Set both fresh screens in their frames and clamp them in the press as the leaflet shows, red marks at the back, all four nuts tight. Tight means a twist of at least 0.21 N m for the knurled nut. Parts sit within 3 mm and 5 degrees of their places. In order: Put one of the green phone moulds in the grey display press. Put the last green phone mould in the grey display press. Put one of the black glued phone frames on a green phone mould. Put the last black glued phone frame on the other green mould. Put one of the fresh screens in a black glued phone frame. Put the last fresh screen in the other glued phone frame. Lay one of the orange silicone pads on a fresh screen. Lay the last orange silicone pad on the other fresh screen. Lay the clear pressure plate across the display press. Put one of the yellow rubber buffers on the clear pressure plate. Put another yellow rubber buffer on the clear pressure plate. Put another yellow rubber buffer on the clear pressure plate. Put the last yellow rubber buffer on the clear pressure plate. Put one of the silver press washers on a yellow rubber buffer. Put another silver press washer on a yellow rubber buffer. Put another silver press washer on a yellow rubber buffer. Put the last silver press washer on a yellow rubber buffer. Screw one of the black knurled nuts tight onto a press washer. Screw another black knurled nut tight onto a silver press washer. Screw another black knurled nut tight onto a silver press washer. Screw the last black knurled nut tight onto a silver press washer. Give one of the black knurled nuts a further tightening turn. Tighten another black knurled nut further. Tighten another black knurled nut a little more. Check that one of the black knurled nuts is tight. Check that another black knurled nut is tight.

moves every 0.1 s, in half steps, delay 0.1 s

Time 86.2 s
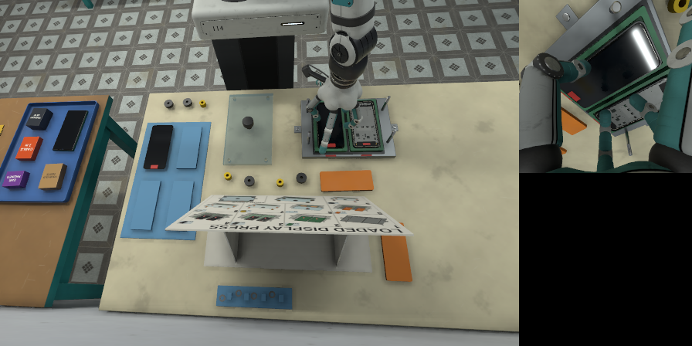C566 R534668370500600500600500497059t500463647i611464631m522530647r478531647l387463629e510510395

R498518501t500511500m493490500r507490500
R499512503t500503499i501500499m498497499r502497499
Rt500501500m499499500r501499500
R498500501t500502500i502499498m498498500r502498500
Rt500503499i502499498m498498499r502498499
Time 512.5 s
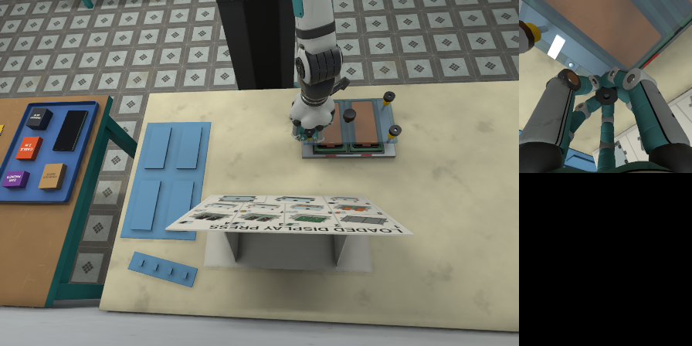C566 R517665358500600501471500404022t500482646i513486645m518508645r492517646l482505644e498520416

R501494502499542498500t502524485
R498494501499540498500t502524485i481533478
R496494502500530500500t502524484m463492478
Rt502524484i480526478m466495480r505462474l538474477
Rt502524484m466495481
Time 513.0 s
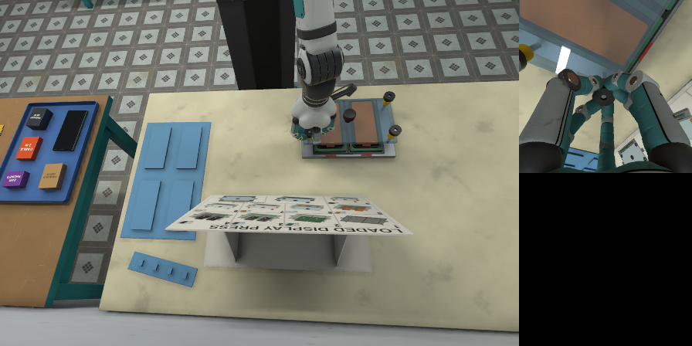C566 R518665357500600500448500414020t500482646i514492645m515505644r491518646l480508644e498520416

Rt502524484
Rt502524484
Rt502524484i480526479
Rt501519488i483520484m473496486r506469480l535483480
Rt500507496i494505496m491497496r503490495l513497495
R495492507t500499500i500501500m500501500r499500500l499500500
R495490507i500501500r499500500
R494490506t500499500i500501500m499501500r498499500
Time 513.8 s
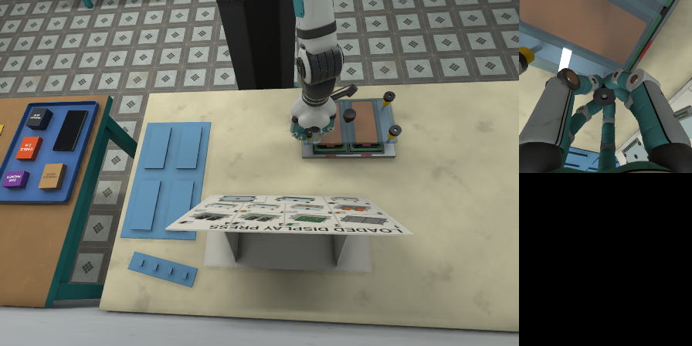C566 R518664358500600500447500415025t500480646i516490646m518506645r492521647l479509644e498520416

R496484505500498500500i500501499m498501499r498499500l499498500
R495478503500492500500t500497500i501501499m498502499r497500500l497498500
R497474504500482500500t500493500i507500499m501509499r494503499l494492501
R497474504500466500500t500490500i512499500m502515501r492506499l492488502
R498482501500436500500t500493500m502515502r494504500l494488502
